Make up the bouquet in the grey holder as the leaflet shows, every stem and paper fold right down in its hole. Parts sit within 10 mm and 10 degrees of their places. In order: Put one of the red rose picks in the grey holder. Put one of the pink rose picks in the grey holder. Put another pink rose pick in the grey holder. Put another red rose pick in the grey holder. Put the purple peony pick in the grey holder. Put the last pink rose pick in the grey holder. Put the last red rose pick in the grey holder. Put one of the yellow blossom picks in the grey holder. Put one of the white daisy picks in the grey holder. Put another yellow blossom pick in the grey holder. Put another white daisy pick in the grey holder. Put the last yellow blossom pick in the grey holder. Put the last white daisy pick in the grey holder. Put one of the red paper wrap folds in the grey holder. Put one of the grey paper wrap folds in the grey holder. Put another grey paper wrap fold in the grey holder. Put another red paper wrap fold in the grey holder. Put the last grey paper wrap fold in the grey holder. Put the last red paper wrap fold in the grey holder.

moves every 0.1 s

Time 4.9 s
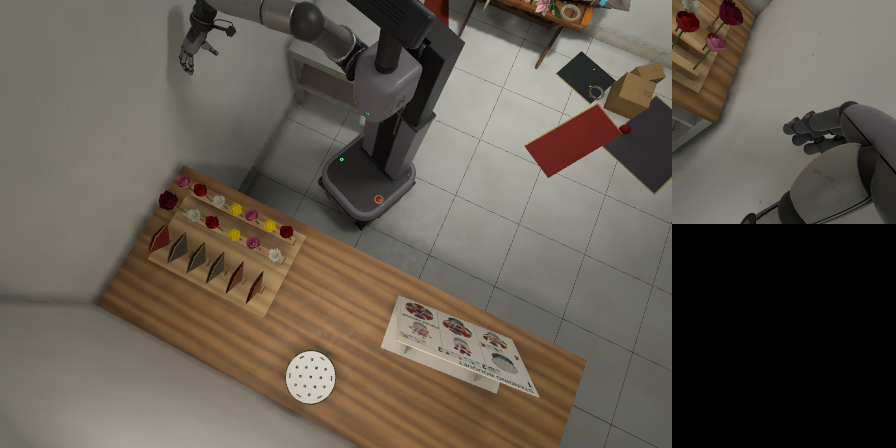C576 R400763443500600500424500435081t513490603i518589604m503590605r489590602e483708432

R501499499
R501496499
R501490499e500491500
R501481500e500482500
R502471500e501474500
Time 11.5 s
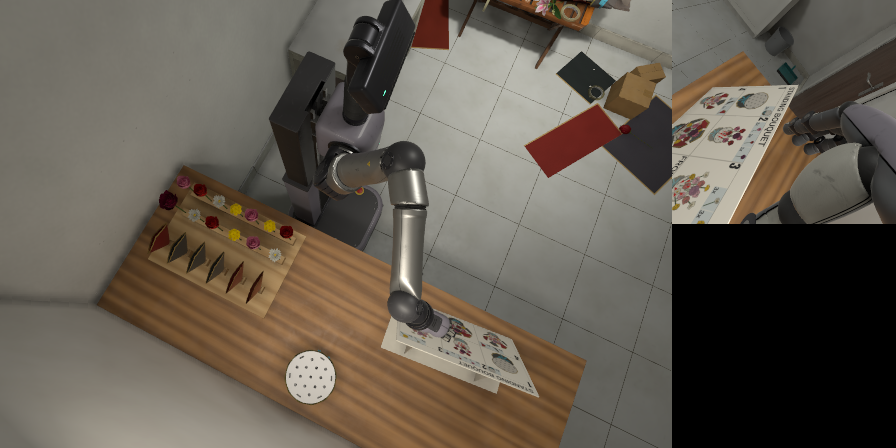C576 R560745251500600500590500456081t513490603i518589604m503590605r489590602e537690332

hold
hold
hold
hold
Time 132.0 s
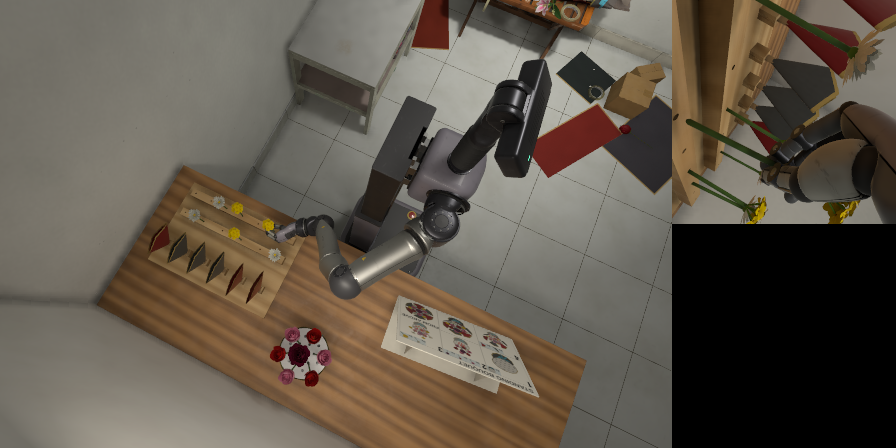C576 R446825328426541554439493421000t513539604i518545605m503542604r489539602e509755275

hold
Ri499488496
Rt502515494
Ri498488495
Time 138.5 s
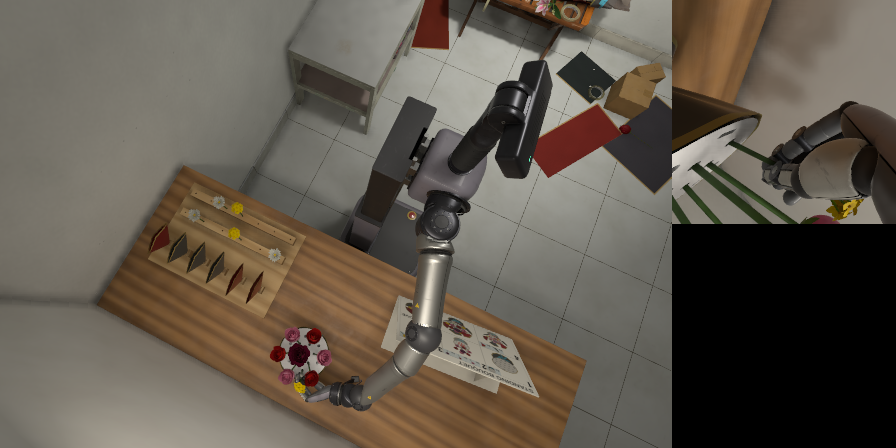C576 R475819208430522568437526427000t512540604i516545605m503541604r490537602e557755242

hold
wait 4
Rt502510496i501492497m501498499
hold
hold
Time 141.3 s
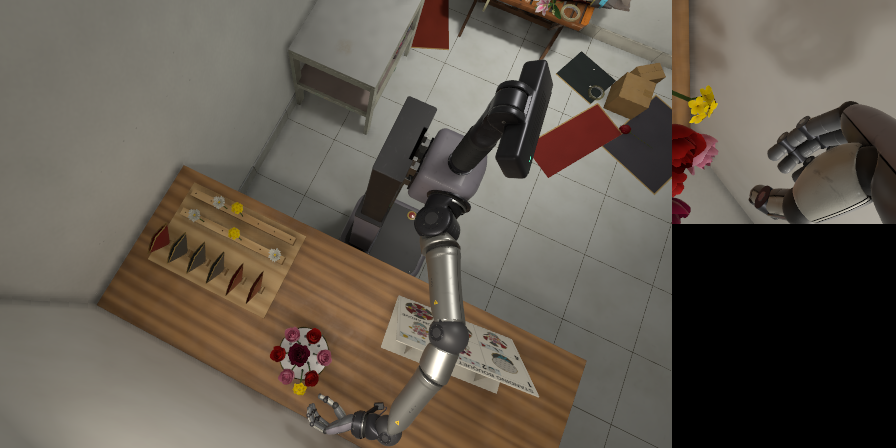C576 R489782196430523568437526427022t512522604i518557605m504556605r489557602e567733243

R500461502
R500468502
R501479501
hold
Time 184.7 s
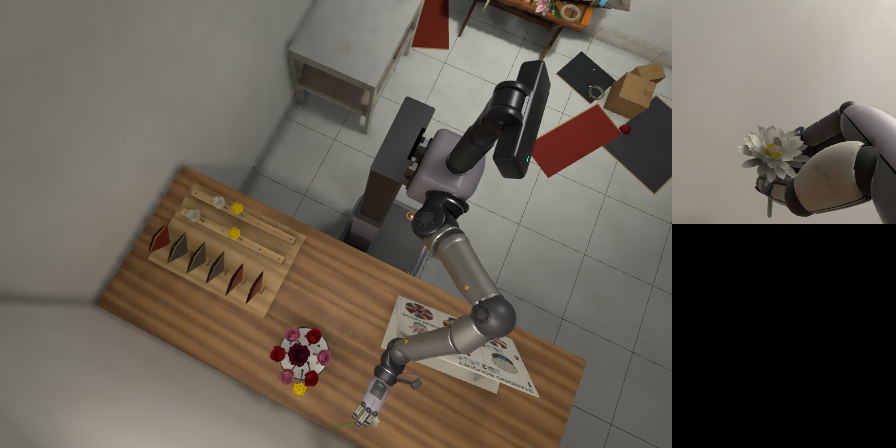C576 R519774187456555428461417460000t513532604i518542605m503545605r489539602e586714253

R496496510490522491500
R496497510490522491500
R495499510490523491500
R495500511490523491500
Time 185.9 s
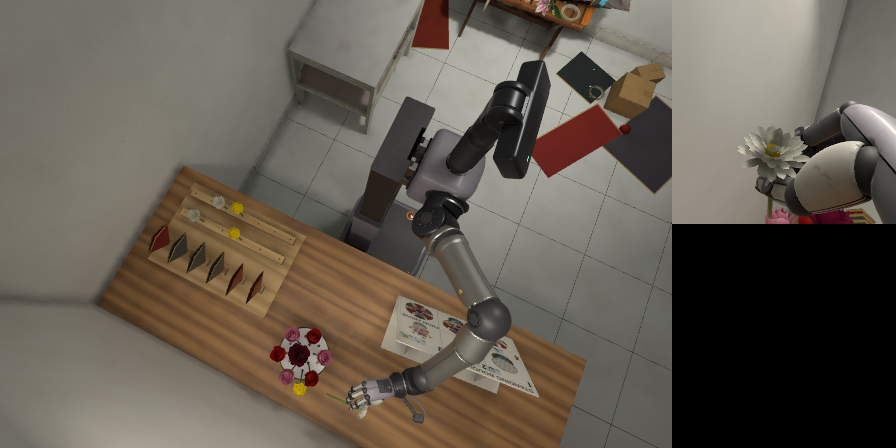C576 R512775196425548454437429530000t513532604i518542605m503545605r489539602e584715252

R494507510488522494500
R493508510487522495500
R493509510487521495500
R492510510486521495500
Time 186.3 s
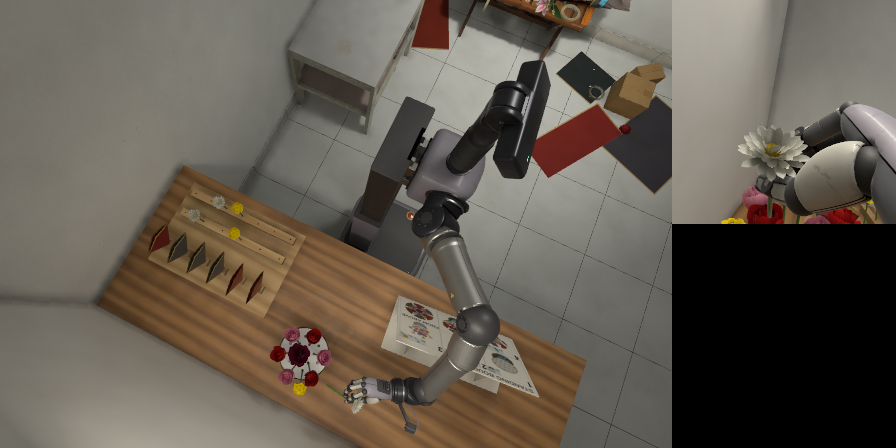C576 R510778200418547466443438554000t513532604i518542605m503545605r489538602e579718249

R492511511486521495500
R492512511486521496500
R491513511485521496500
R490515510485521496500
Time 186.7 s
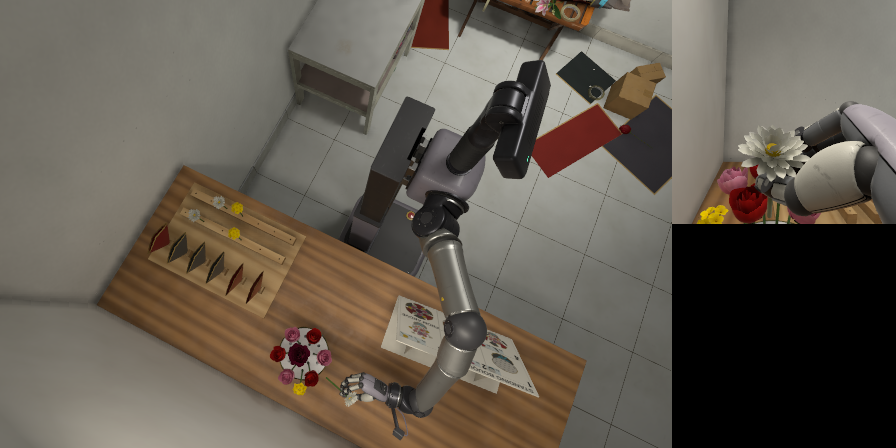C576 R507782203414546478455451575000t513532604i518542605m503545605r489538602e573723246

R490517510485520496500
R489520511484520496500
R489522511484519496500
R488524511485518497500
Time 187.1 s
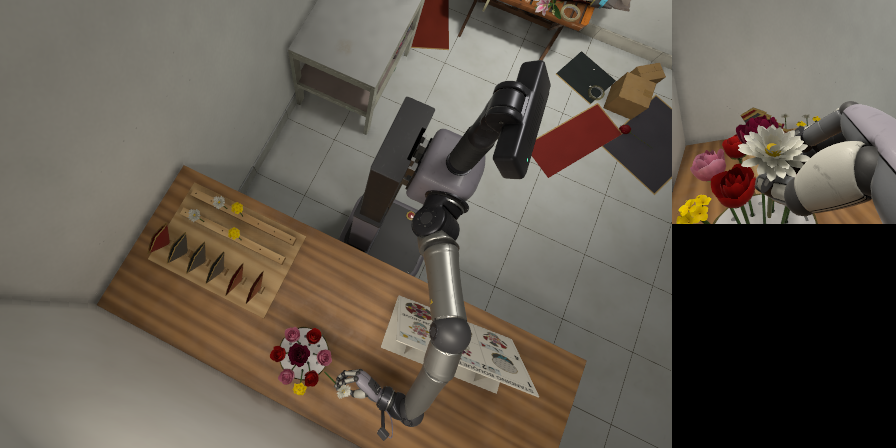C576 R503789206413548489471467590000t513532604i518542605m503545605r489538602e566728244

R488527510488515497500
R488530510491511498500
R488531510494507499500
R490530510
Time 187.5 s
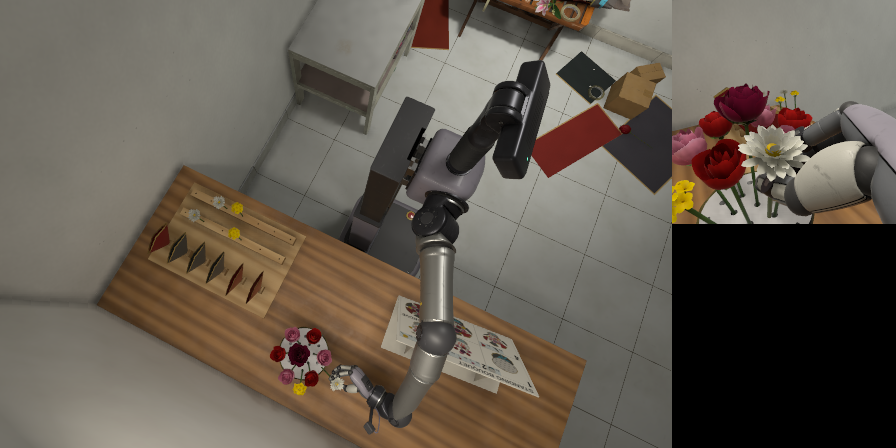C576 R499798209413548495482477596000t513532604i518542605m503545605r489538602e560735243

R491525508
R493519507
R496512504
hold
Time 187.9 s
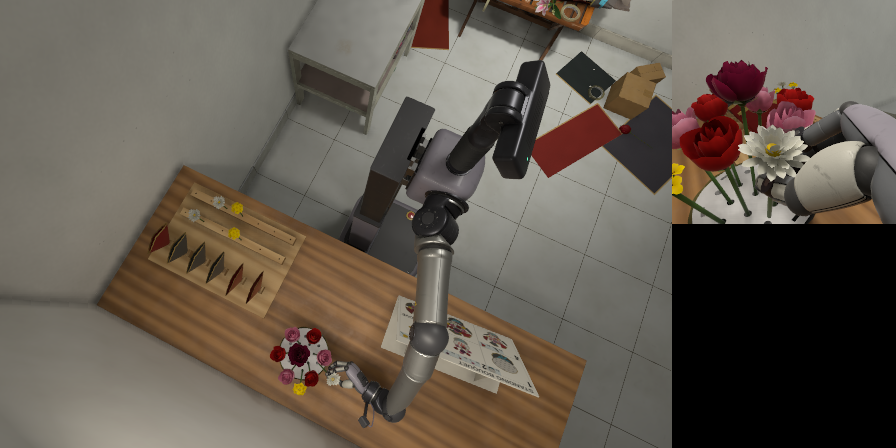C576 R497804211413548495482478596000t513532604i518542605m503545605r489538602e557740242

hold
hold
R500499501
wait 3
R501501501
R500503500
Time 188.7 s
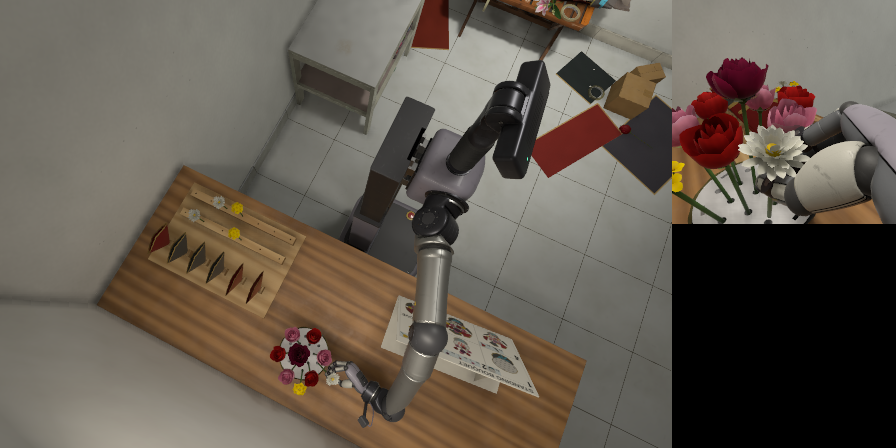C576 R497805211413549495482478596000t513532604i518542605m503545605r489538602e557741242

R499505500
R498506501
R498507502
R497508504
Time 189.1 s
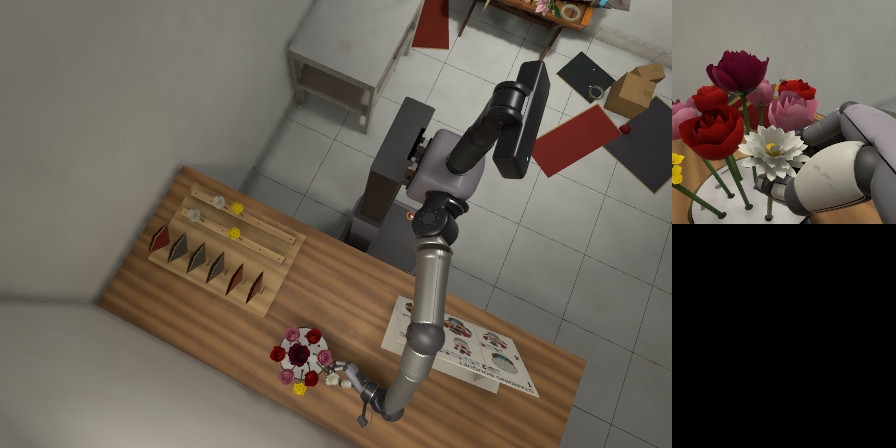C576 R496807211413549495482477596000t513532604i518542605m503545605r489538602e555743242

R495510505
R493513506
R492514507
R492514507
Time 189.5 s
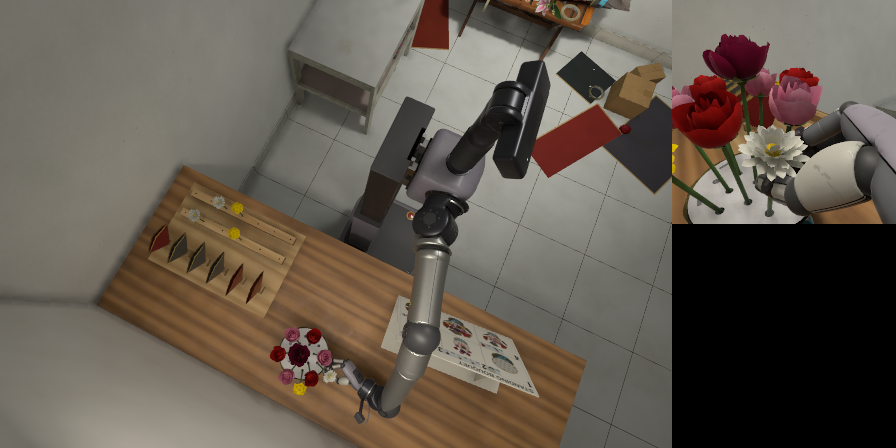C576 R494811212413549495482477596000t513532604i518542605m503545605r489538602e553746242

R493512506
R495508505
R497504503
hold
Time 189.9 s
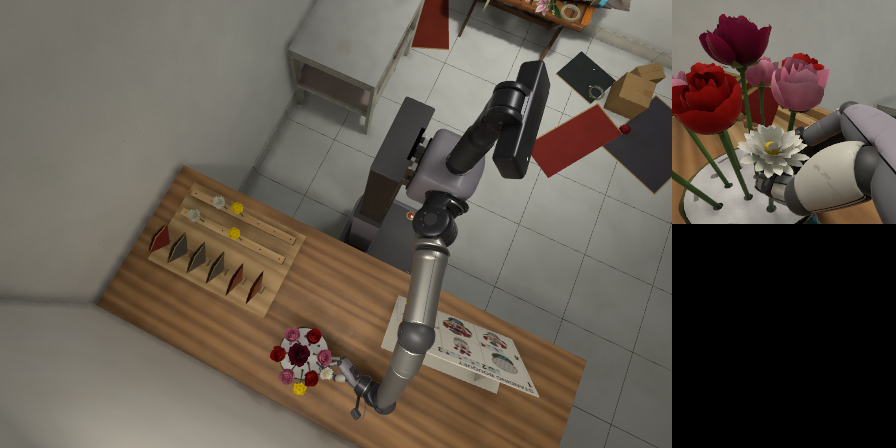C576 R492814214413549495482477596000t513532604i518542605m503545605r489538602e551748243

hold
hold
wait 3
R500500502
hold
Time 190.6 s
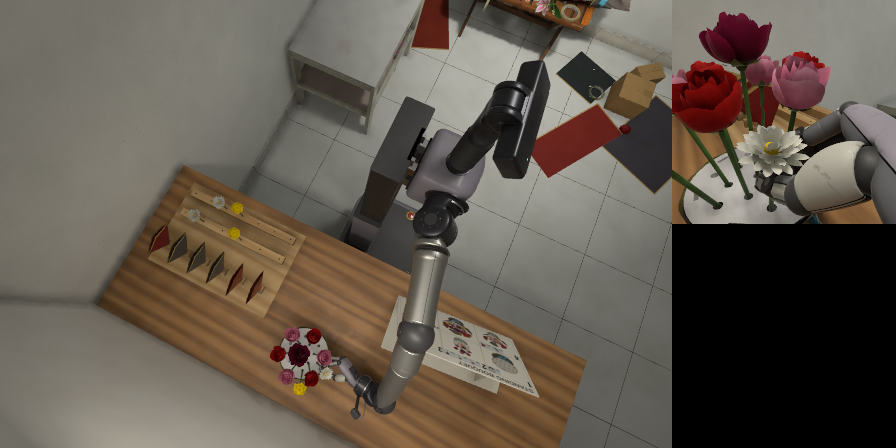C576 R492815214413549495482478596000t514532604i518542605m503545605r489538602e551748243

hold
R500499501
Rt499504499i499496499m500499500
Rt499505498
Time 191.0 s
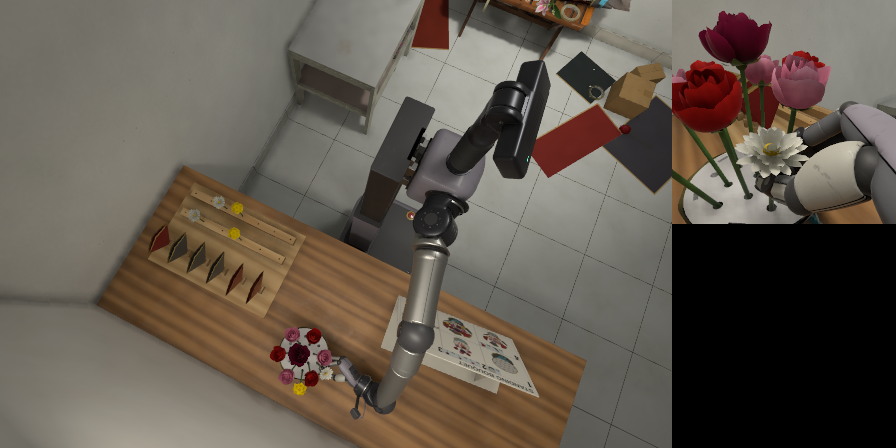C576 R492815214413549495482478596000t513532604i518542605m503545605r489538602e551748243

Rt499504499
Rt500502499i500498499
R501499502t501500500i501500500m500501500
Rt501499500i501502500m500502500r500502500
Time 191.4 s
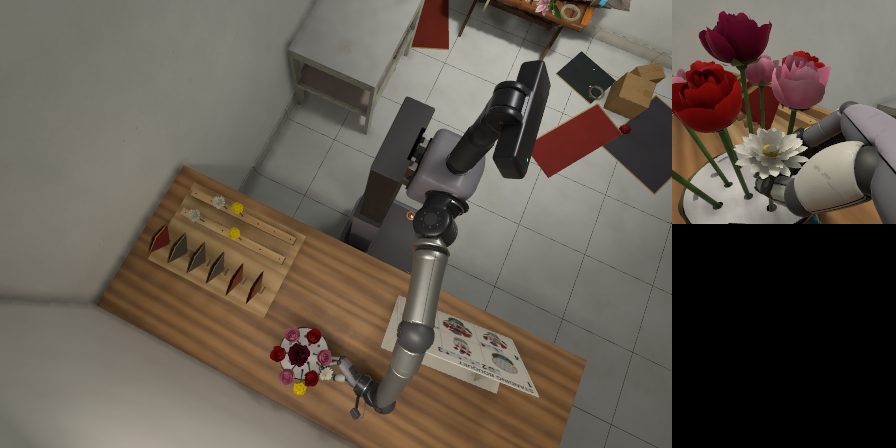C576 R492815214413549495482477596000t513531604i518543605m503545605r489538602e551748243

R502498501t500497500i500503500m500504500r500503500
R505497501t500496500i500504500m500505500r500505500
R509494502t500492500i500511500m500509500r499514501
R516491502t499493500i500511500m500508500r500515500
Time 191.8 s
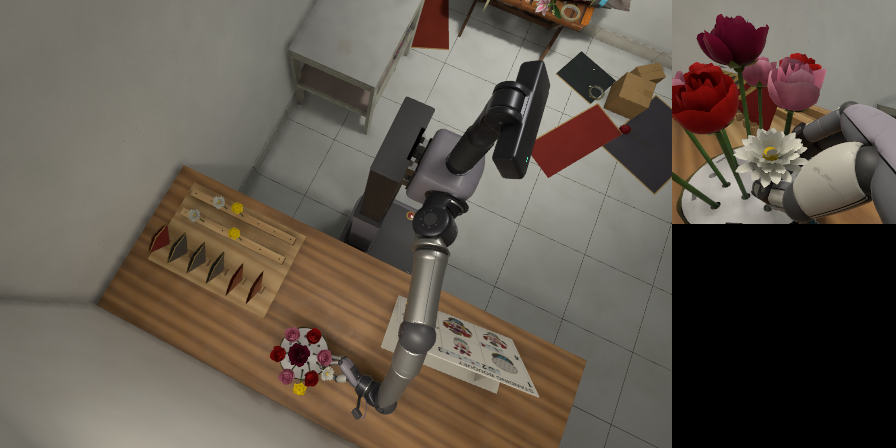C576 R493814214413549495482478596012t514526604i518549605m503552605r489547603e552748243

R524487503i500509500r500511500
R531482503r501507499
R535477504m500502500
R533468504
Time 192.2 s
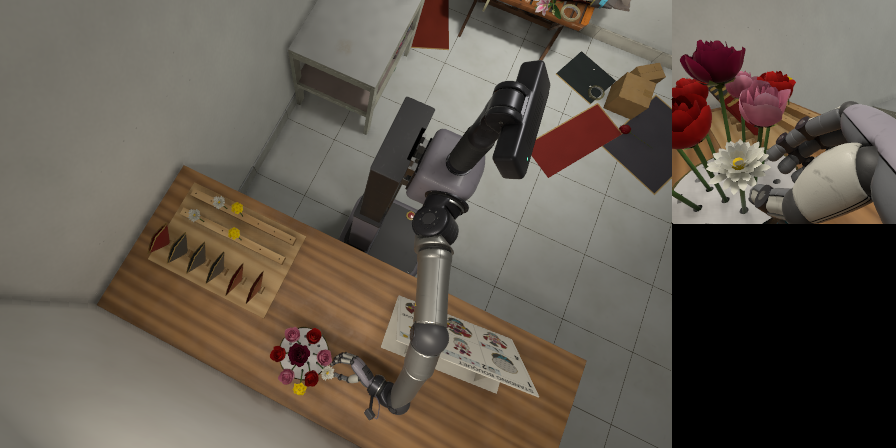C576 R503809214413549495482478596021t513523604i518556605m503556605r489556602e558741242

R526456503
R517447502
R509441502
R504442502
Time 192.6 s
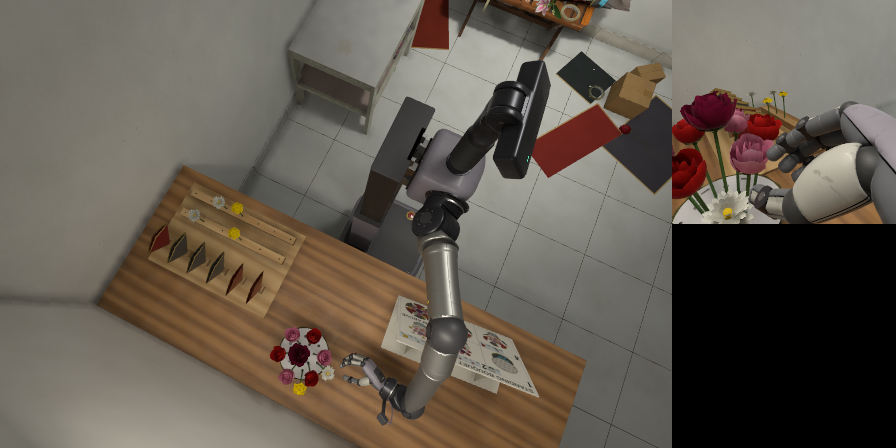C576 R508793215413549495482478596022t513522604i518556605m503557605r490557602e564728244

R502446502
R501454502
R500462501
R500472501
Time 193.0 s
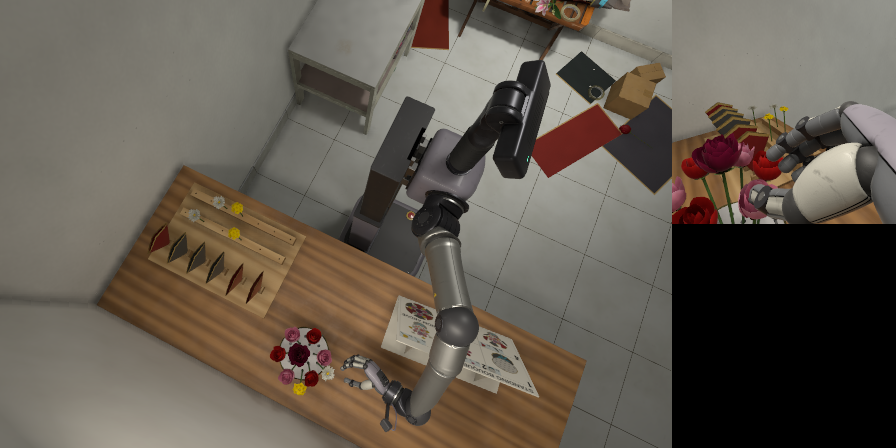C576 R509779215413549495482478596022t513522604i518556605m503557605r490557602e567718248

R500483501
hold
hold
hold
hold
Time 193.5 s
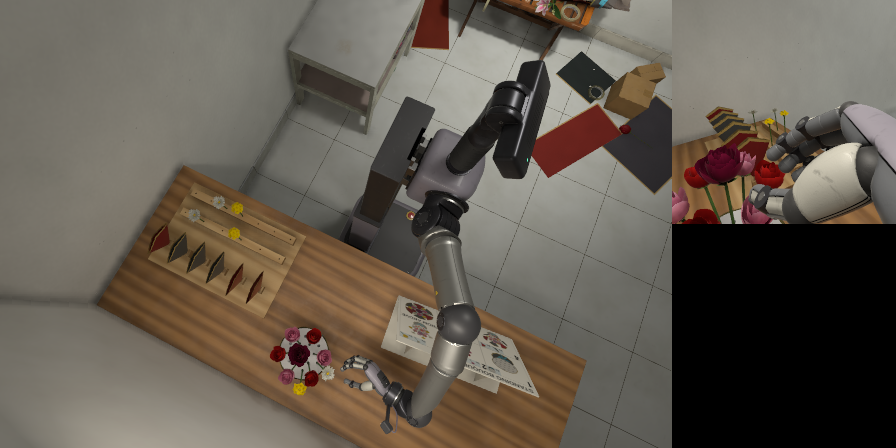C576 R508776215413549495482478596022t513522604i518556605m503557605r490557602e568716250

B496500500
B486500500
B473500500
B459500500
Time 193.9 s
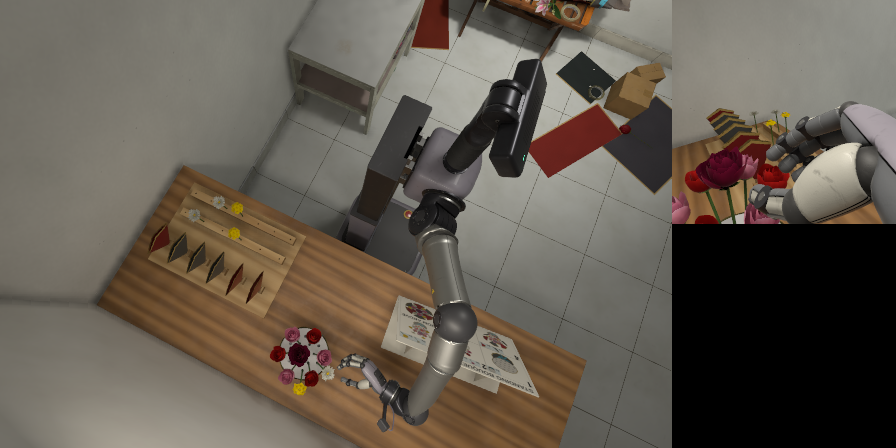C576 R505776217412548495483477596022t513522604i518556605m503557605r490557602e563716252

B449500500
B442501500
B440501500
B441500500
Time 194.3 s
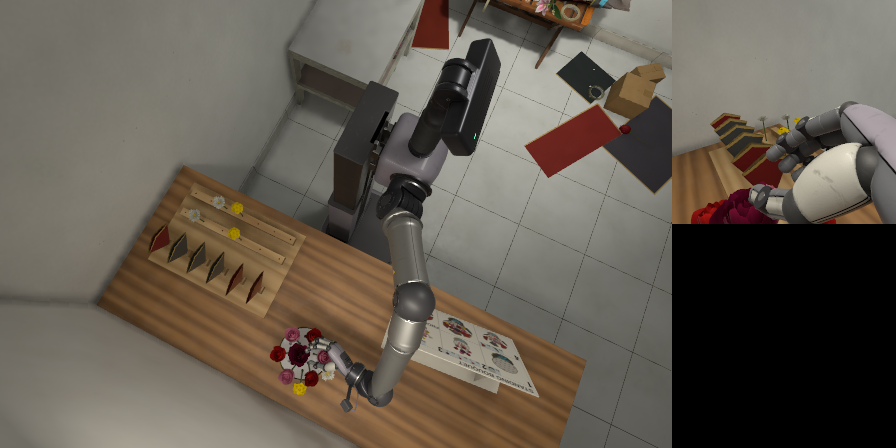C576 R482776228413549495482478596022t513522604i518556605m503557605r490557602e541716263

B447500500
B457500500
B469500499
B483500499
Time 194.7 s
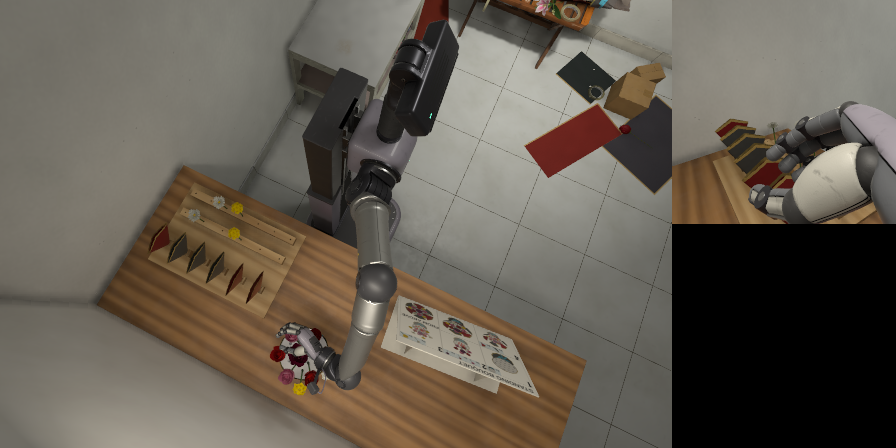C576 R464776237413549495482478596022t513522604i518556605m503557605r490557602e524716271

hold
hold
hold
hold
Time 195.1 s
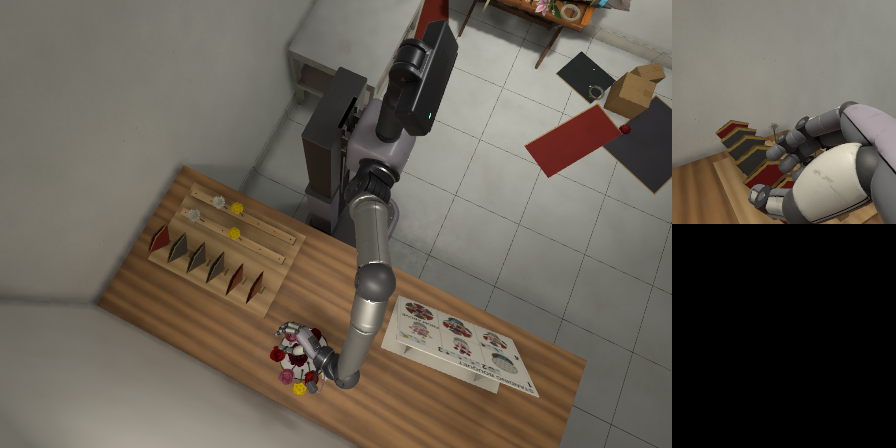C576 R464776237413548496483477596022t513522604i518556605m503557605r490557602e523716272

hold
hold
hold
hold
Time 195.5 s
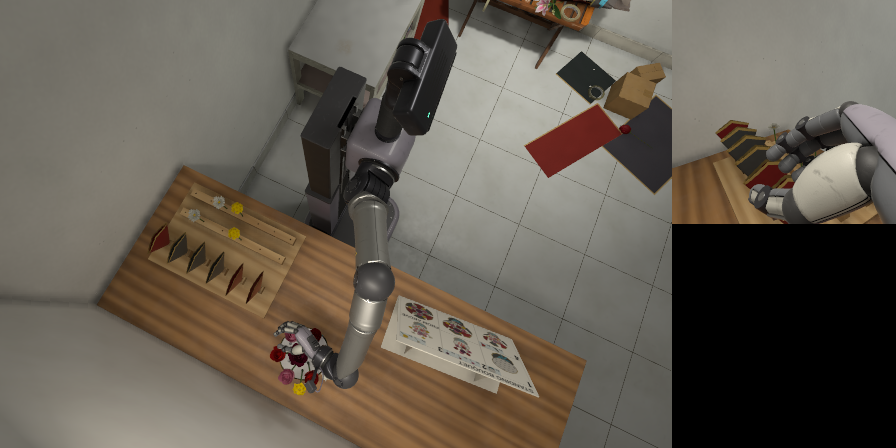C576 R463776237413549496483478596022t513522604i518556605m503557605r490557602e523716272

R496502510
R491505520
R488512532
R487519542
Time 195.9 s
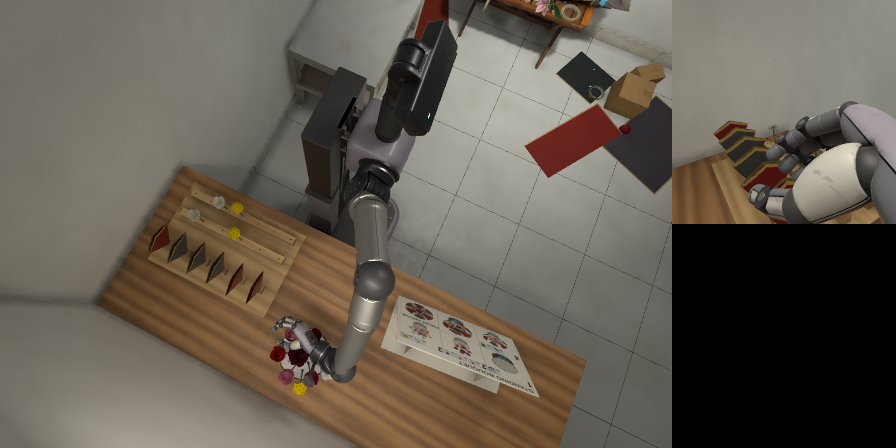C576 R461778242413549495482478596022t513522604i518556605m503557605r490557602e522714273

R487527550
R486533556
R486536560
R486538562
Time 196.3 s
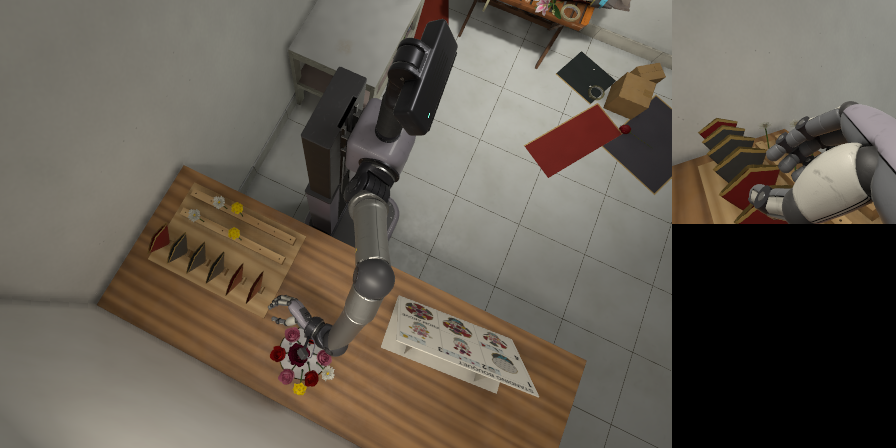C576 R456787258413548495482478596022t513522604i518556605m503557605r490557602e522713273

R486537563501501502500
R485535564501502504500
R483532565502502507500
R481530566502503510500
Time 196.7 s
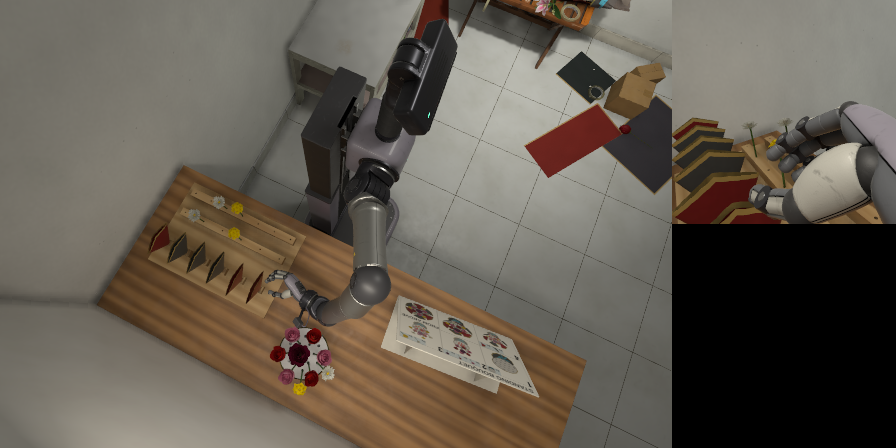C576 R451799278411545496484476596022t513522604i518556605m503557605r490557602e520719270

R479527567502504512500
R478526567501505512500
R477525566500506510500
R477527566498507505500
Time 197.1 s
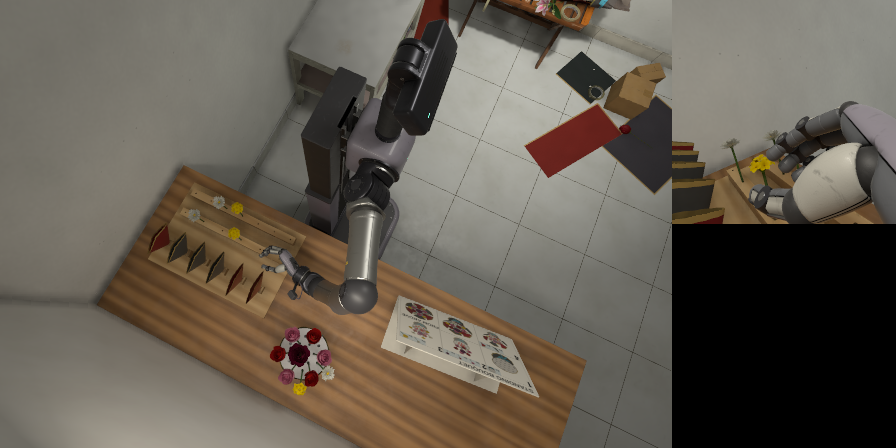C576 R444807298406533501492473596022t513522604i518556605m503557605r490557602e514734266

R478528565496507499500
R478530564494507493500
R479530564493507489500
R478529563492507486500
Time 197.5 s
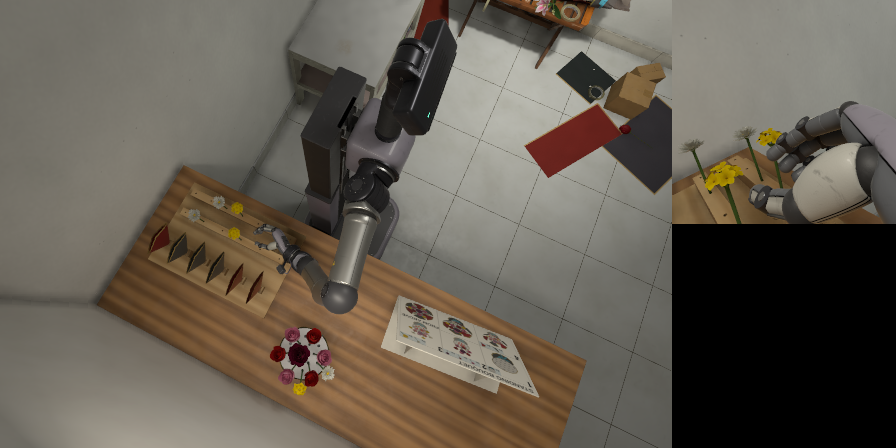C576 R436817319407537506498478598022t513522604i518556605m503557605r490557602e503745266

R477526561493506486500
R476523557494505488500
R475522546496504491500
R474521535497503494500
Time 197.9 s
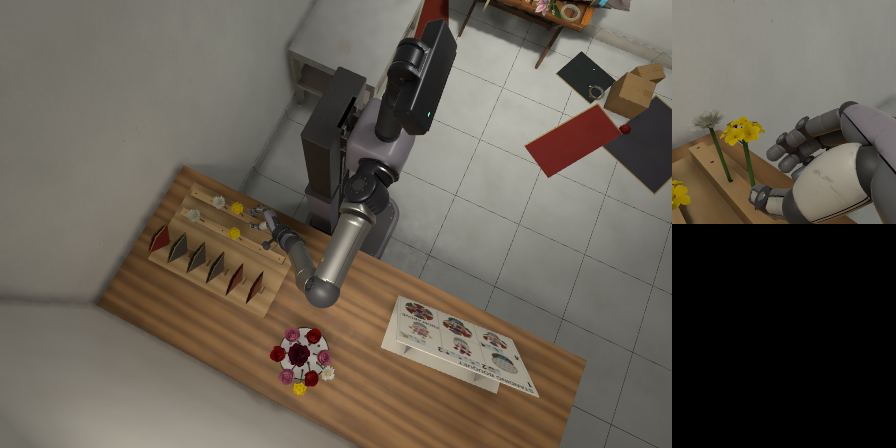C576 R429826336413549508501485599022t513522604i518556605m503557605r490557602e492753270

R474520522
R474517512
R478514506
R483510503
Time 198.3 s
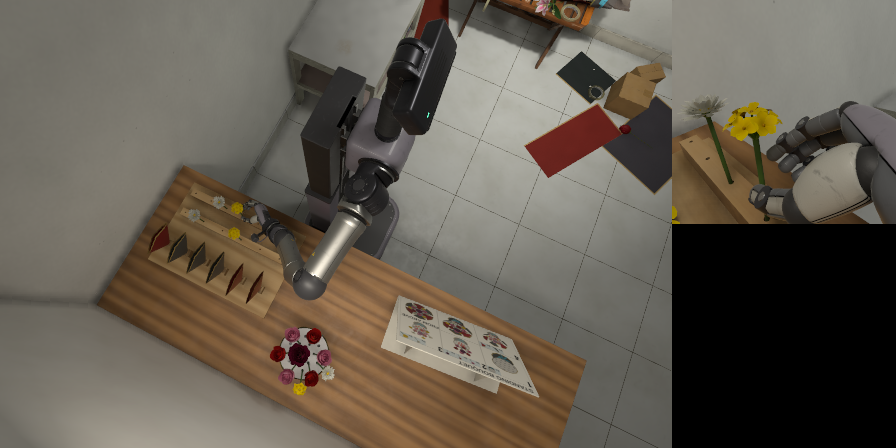C576 R420832342415552509502486599022t513522604i518556605m503557605r490557602e484758275

R490506502
hold
hold
hold
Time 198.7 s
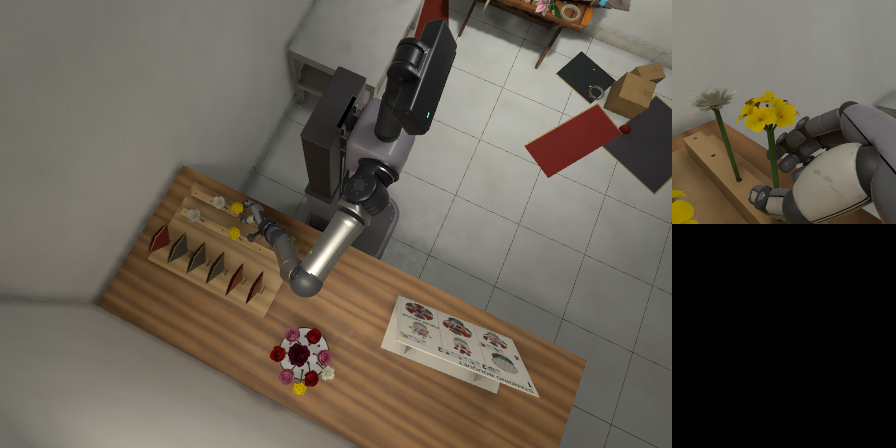C576 R417834342415552509502486599022t513522604i518556605m503557605r490557602e482760277

hold
hold
hold
R502500500
hold
R502500499
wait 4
R502499501t500504500i500495500m500496500r500496500
R503499502
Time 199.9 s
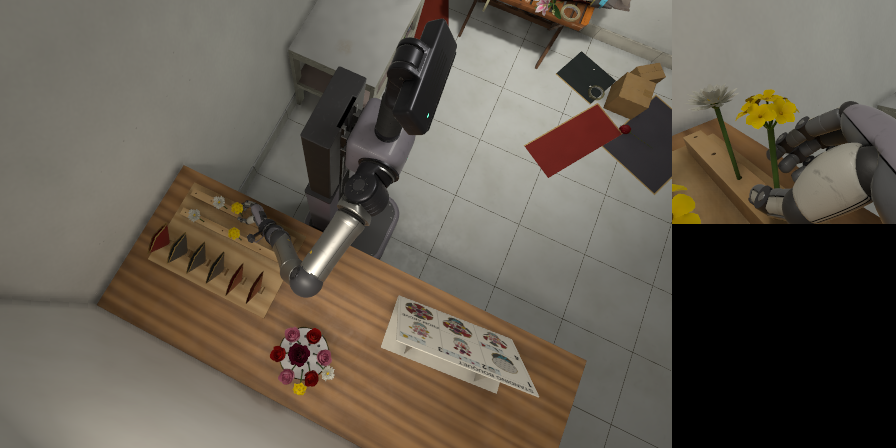C576 R418834342415552509502486599021t513523604i518555605m503556605r490556602e482760277

Rt500504500i500495500r500496500
Rt500503500i500495500m500496500r500495500
Rt500503500i500495500m500496500
Rt500503500i500495500m500496500r500495500
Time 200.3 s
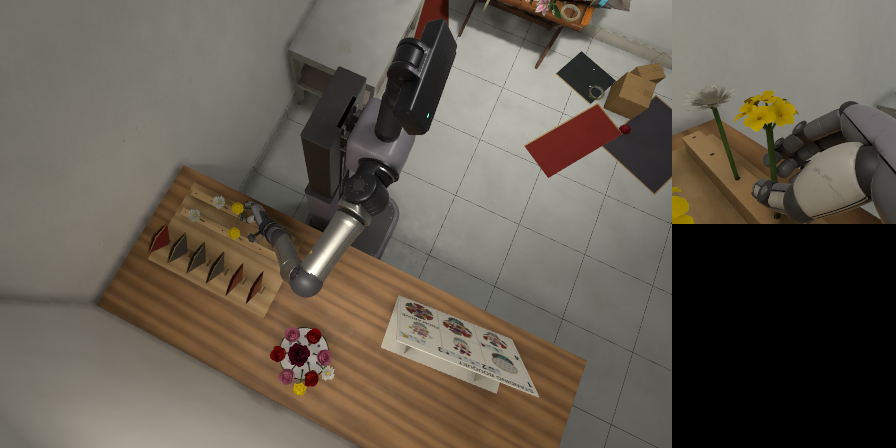C576 R418834342415552509502486599010t513527604i518549606m503551605r490551602e482760277

Rt500503501i500494500m500496501r500495500
R502498501t500503501i500494500m500496501r500495500
R502494501t500504500m500495500r500495500
R501489500t500506499i499497499m500494499r500496500
